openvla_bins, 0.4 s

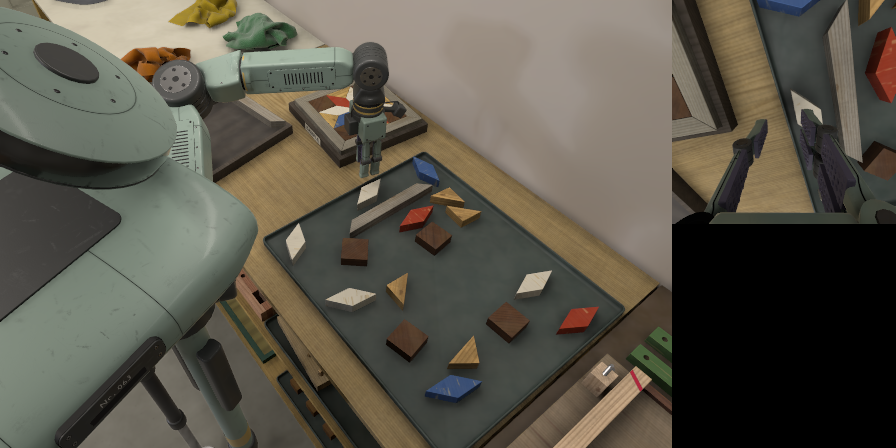R 66 -142 1171, 0 65 76, 34 71 -61, 40. Base. Camera 882, -1 -65 -76

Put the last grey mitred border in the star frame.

173 164 105 128 99 94 84 128 128 128
